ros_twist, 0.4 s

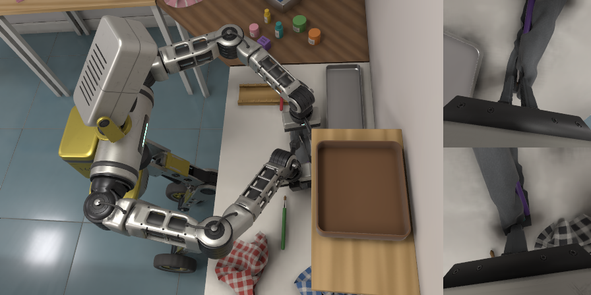R 552 -26 16, 28 5 -96, 96 9 28, 0. L 542 144 43, 0 0 -100, -98 -19 0, 15. Base. Camera 549 -502 1222, -20 44 -88, 98 10 -17

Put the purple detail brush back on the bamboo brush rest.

right_twist: {linear: {x: 0.000, y: 0.000, z: 0.000}, angular: {x: 0.00, y: 0.00, z: 0.00}}
right_gripper: {position: 0.002}
left_twist: {linear: {x: 0.002, y: -0.012, z: -0.024}, angular: {x: 0.00, y: 0.00, z: 0.06}}
left_gripper: {position: 0.015}
cmd_vel: {linear: {x: 0.000, y: 0.000}, angular: {z: 0.000}}
